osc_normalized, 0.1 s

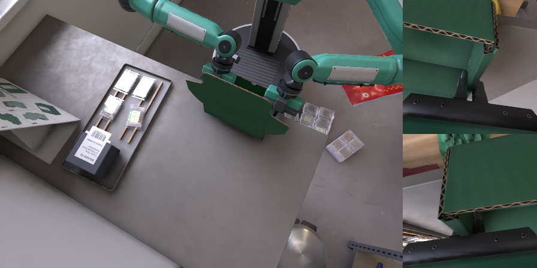R 618 -38 805, 59 -5 -81, 10 99 1, 9. L 642 185 836, 60 -5 -80, 10 100 1, 9. Base. Camera 967 138 1588, -26 -19 -95, -41 91 -7

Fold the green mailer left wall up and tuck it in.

[0.002, 0.001, -0.003, 0.000, 0.000, 0.000, 0.86, 0.000, -0.001, -0.061, 0.000, 0.000, 0.000, 0.86, 0.000, 0.000, 0.000]
